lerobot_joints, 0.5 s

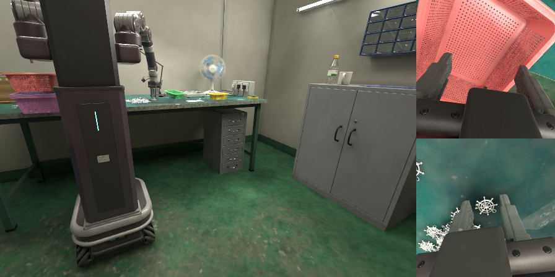R joints 25 70 22 54 0 35 39, 504 -393 777, -1 0 -100, -89 -45 1, 41. L joints 11 7 23 126 0 25 0, 328 239 1014, -1 0 -100, 19 -98 0, 94. Torso joints 767. Base. Camera -1107 -64 963, 84 -43 -32, -45 -89 2
{"right_j1.pos": 24.6, "right_j2.pos": 70.1, "right_j3.pos": 21.7, "right_j4.pos": 53.6, "right_j5.pos": -0.4, "right_j6.pos": 35.2, "right_j7.pos": 39.2, "right_grip.pos": 44, "left_j1.pos": 10.9, "left_j2.pos": 6.9, "left_j3.pos": 22.6, "left_j4.pos": 125.9, "left_j5.pos": 0.3, "left_j6.pos": 24.9, "left_j7.pos": -0.2, "left_grip.pos": 100, "t1.pos": 766.9, "forward.pos": 0.0, "left.pos": 0.0, "turn_left.pos": 0.0}

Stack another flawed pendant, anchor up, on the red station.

{"right_j1.pos": 24.6, "right_j2.pos": 71.9, "right_j3.pos": 21.2, "right_j4.pos": 52.2, "right_j5.pos": -0.4, "right_j6.pos": 35.2, "right_j7.pos": 39.3, "right_grip.pos": 44, "left_j1.pos": 10.9, "left_j2.pos": 6.9, "left_j3.pos": 22.6, "left_j4.pos": 125.9, "left_j5.pos": 0.3, "left_j6.pos": 24.9, "left_j7.pos": -0.2, "left_grip.pos": 100, "t1.pos": 766.9, "forward.pos": 0.1, "left.pos": 0.0, "turn_left.pos": 0.0}
